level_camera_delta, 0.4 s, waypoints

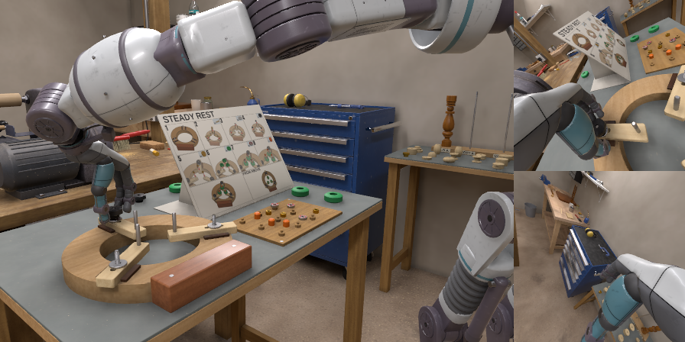R 533 -200 1515, 0 100 0, -5 0 100, 119, tips 21 -14 152, 30 130 154, 6 130 155. L -316 294 837, 1 100 -2, -20 -1 -98, 50, tips 21 -22 154, 34 -93 155, 9 -93 154. Base. Camera 373, 0 24 97, 100 0 0

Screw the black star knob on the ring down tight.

R500500500500500500500 L501498501501416502501t500500499i500500500 B500500500
